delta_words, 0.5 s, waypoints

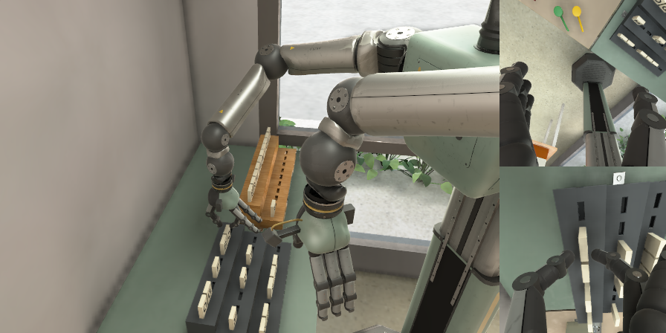R -96 866 916, 1 100 1, 98 0 -19, 21, tips 0 -20 145, 23 101 131, 0 19 146, -23 101 131. L 99 546 456, 0 100 0, -31 0 95, 126, tips 0 76 145, 23 -74 147, 0 -74 147, -23 -74 147. Base. Camera 1796, -1 58 82, 100 2 0

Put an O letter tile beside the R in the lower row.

R right 1 down 25 tipaway 0 close 12t500506500i500502498m500493500r500502498 L right 0 tipaway 0 B500500500
